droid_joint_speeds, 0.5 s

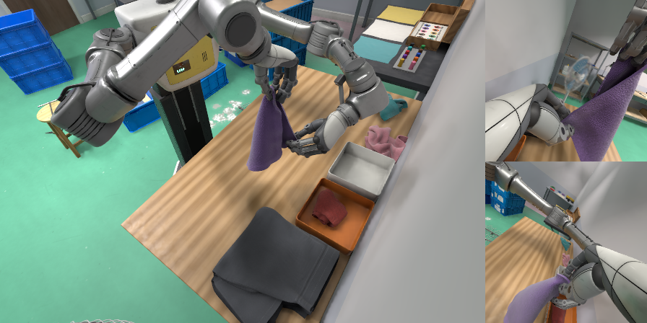R joints 86 47 -42 97 110 -84 -15, 611 -47 1242, 0 0 -100, 2 100 0, 0, tips 18 47 133, 26 62 135, 6 59 135, -12 55 131. L joints 71 37 -51 72 130 -70 3, 653 -6 1079, -69 -46 -56, -56 83 0, 0, tips 17 -41 134, 24 -57 134, 7 -55 137, -11 -52 132. Torso joints 736. Base. Camera 955 -396 1601, -51 36 -78, 64 76 -7

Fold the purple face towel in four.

[-0.11, 0.01, -0.03, 0.09, -0.07, 0.07, 0.00, 1.00, 0.000, 0.000, 0.000, 0.000, 0.000, 0.000, 0.000, 0.000, 0.000, 0.000, 0.000, 0.000, -0.07, -0.04, -0.01, -0.04, -0.04, 0.02, -0.08, 1.00, 0.000, 0.000, 0.000, -0.001, 0.002, -0.001, 0.000, 0.003, -0.001, 0.000, 0.000, 0.000, 0.063, 0.000, 0.000, 0.000]
